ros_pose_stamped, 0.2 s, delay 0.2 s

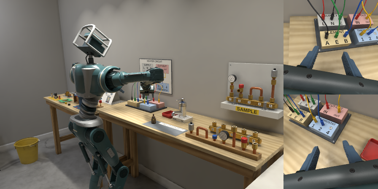R 433 -163 165, 56 44 -70, 63 -78 1, 60. L 442 206 158, 67 -25 -70, -36 -93 0, 60. Base. Camera -837 -1508 594, 65 73 -22, 74 -67 -4
right_pose: {position: {x: 0.4332, y: -0.1625, z: 0.1647}, orientation: {x: -0.869, y: -0.310, z: -0.365, w: 0.124}}
right_gripper: {position: 0.0598}
left_pose: {position: {x: 0.4421, y: 0.2058, z: 0.1576}, orientation: {x: 0.906, y: -0.170, z: 0.381, w: 0.069}}
left_gripper: {position: 0.0598}
base: {forward: 0.0000, left: 0.0000, turn_left: 0.000}

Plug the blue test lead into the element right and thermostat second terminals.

finished: true
